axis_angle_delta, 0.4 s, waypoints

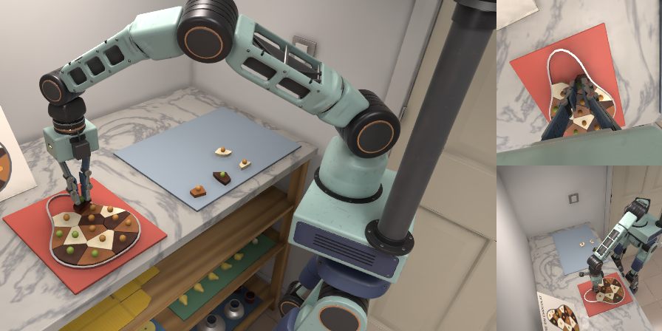R 607 206 59, 0 1 -100, -34 -94 -1, 12. Base. Camera -31 780 719, 29 -77 -56, -90 -42 10

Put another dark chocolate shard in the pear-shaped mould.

position: 0.0 -0.1 -0.2; rotation: 0.77 -0.61 0.20 0.2; gripper: 0.0
